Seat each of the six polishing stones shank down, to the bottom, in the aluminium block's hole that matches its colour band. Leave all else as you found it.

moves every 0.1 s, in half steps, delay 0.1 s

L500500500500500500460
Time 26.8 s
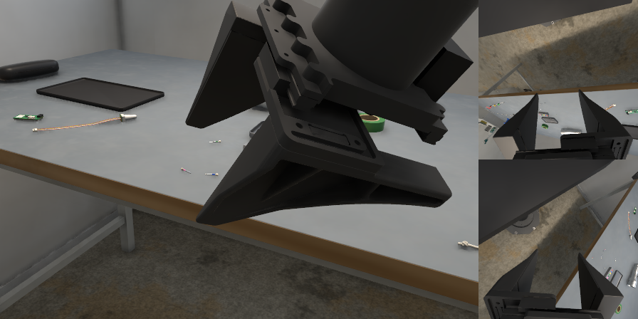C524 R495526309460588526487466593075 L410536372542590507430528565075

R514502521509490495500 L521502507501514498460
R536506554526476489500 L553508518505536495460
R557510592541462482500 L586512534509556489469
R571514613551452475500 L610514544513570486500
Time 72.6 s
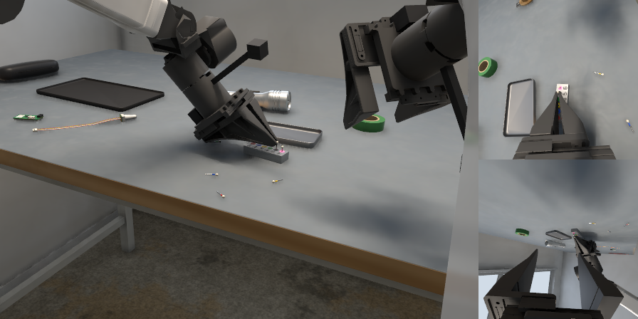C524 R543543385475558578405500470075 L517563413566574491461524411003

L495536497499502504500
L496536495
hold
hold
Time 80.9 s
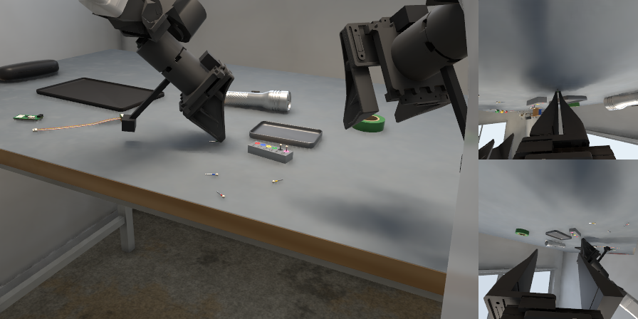C524 R543543385475558578405500470075 L495566428573567511487498599003

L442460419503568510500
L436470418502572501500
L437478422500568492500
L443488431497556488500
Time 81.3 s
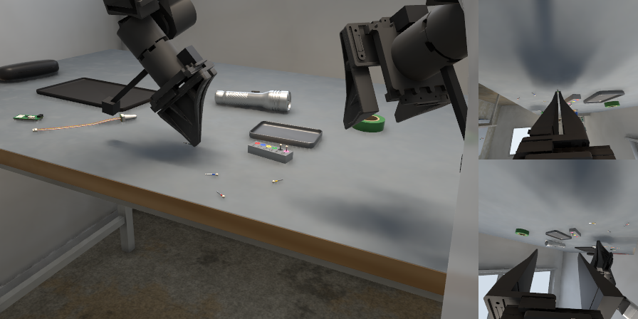C524 R543543385475558578405500470075 L483563412565574480530499595003

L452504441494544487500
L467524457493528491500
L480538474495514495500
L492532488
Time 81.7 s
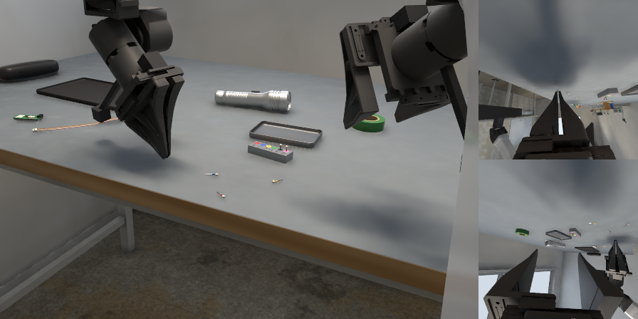C524 R543543385475558578405500470075 L474565400559569458558499581003

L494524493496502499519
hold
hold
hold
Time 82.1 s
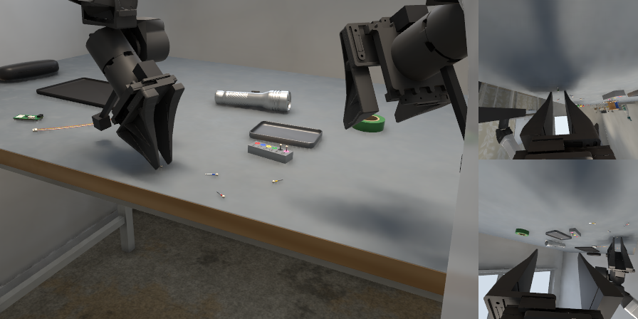C524 R543543385475558578405500470075 L473568399559568457560498580022

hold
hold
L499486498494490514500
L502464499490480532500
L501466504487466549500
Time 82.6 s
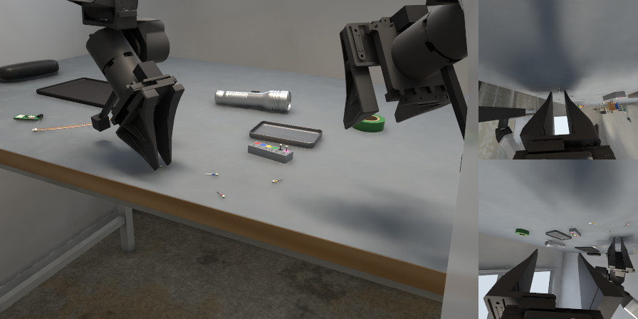C524 R543543385475558578405500470075 L473567399558569456559502581022

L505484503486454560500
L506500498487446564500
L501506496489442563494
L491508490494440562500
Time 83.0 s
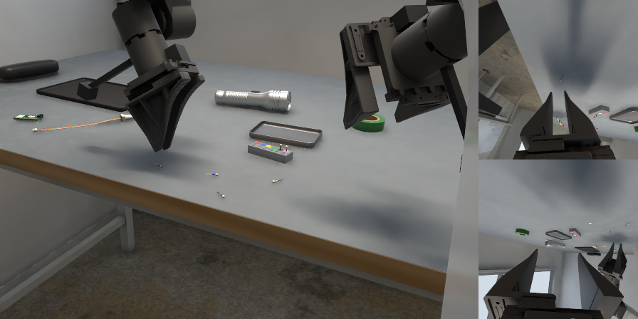C524 R543543385475558578405500470075 L474562400541584465527526593022

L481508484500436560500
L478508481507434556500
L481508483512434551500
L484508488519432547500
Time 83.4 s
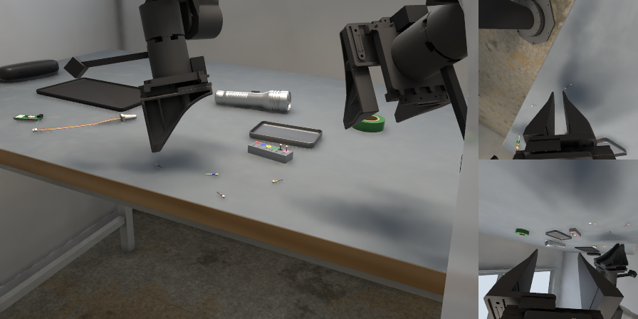C524 R543543385475558578405500470075 L471562398518596477475527593016

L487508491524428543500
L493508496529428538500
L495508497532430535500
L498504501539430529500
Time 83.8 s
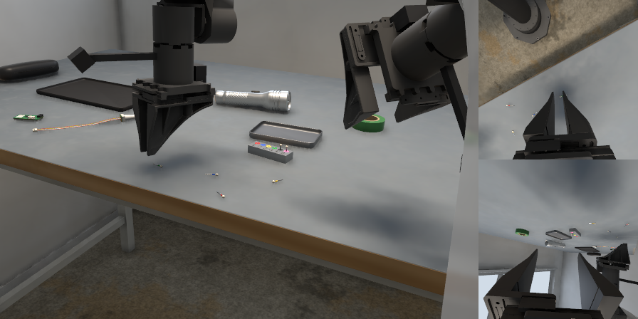C524 R543543385475558578405500470075 L469562396496600497429500571016

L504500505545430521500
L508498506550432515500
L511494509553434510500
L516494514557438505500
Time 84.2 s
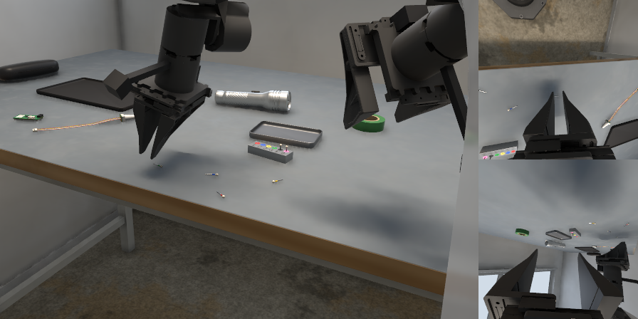C524 R543543385475558578405500470075 L469563397476595519408472526016

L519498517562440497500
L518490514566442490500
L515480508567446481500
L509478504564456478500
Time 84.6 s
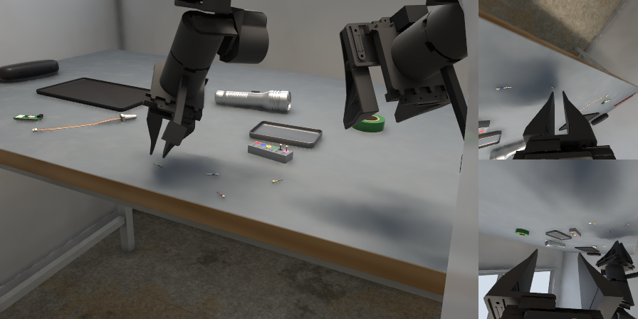C524 R543543385475558578405500470075 L472563400463583542408472474016

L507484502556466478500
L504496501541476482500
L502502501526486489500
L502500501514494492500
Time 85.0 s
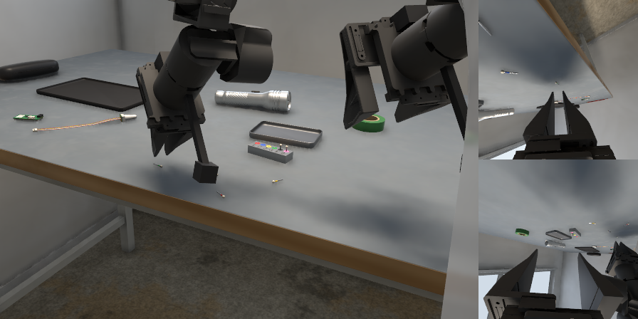C524 R543543385475558578405500470075 L473563400459569560416498446016

hold
hold
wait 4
L501506504502500501500
L497522505504500505500
